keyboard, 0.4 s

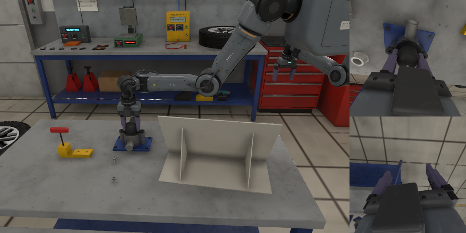R 625 533 1475, -3 100 9, 99 1 17, 94. L -210 599 1040, -1 100 1, -100 -1 7, 53. Base. Camera 1554, -1 47 89, 100 2 0

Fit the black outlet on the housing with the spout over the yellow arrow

L> f1 z14
